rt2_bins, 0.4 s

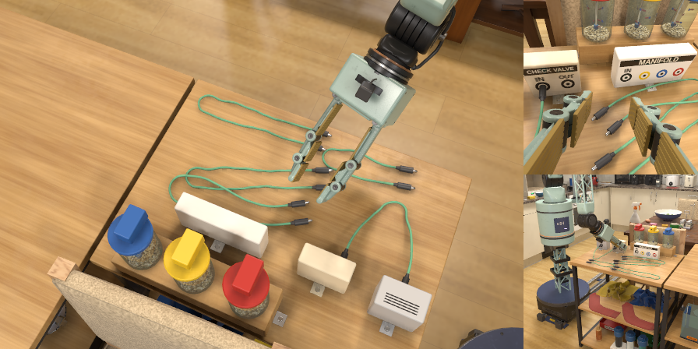R 681 186 854, -13 76 -64, 99 15 -1, 56. Base. Camera 381 519 1795, 36 -25 -90, -63 -78 -3

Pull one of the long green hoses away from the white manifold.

0 199 156 123 127 128 69 174 128 128 128
